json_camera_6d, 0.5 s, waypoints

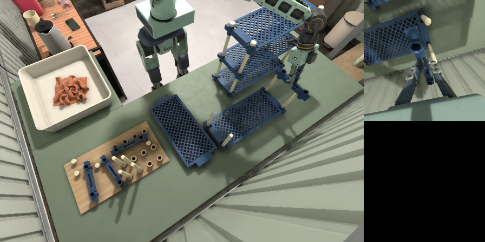R 531 -184 866, 17 65 74, 85 -48 22, 22. Base. Camera 1738, 1 -41 -91
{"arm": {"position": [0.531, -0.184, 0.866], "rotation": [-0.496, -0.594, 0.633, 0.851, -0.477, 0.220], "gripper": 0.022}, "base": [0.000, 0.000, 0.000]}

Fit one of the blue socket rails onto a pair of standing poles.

{"arm": {"position": [0.548, -0.215, 0.892], "rotation": [-0.497, -0.589, 0.637, 0.851, -0.475, 0.225], "gripper": 0.001}, "base": [0.000, 0.000, 0.000]}
